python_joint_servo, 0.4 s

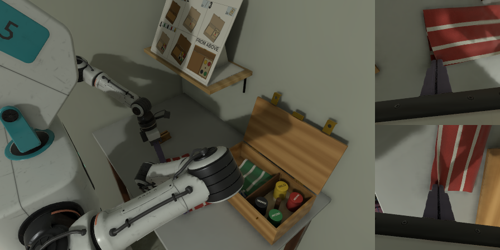R joints 109 17 -131 129 -119 64 42, 379 -110 21, 36 -8 -93, 90 -21 37, 2. L joints 98 46 -118 110 94 -50 47, 436 136 22, 6 -31 -95, -23 -93 29, 2. Torso joints 321. Base. Camera 143 -538 818, 41 65 -64, 82 -58 -5
right.servo_j([1.902, 0.290, -2.291, 2.250, -2.069, 1.125, 0.739])
right.gripper.move(0.002)
left.servo_j([1.703, 0.800, -2.061, 1.913, 1.642, -0.867, 0.813])
left.gripper.move(0.002)
torso.move(0.321)
base.move(0.000, 0.000, 0.000)

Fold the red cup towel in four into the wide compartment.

right.servo_j([1.904, 0.291, -2.291, 2.251, -2.068, 1.125, 0.738])
right.gripper.move(0.026)
left.gripper.move(0.026)
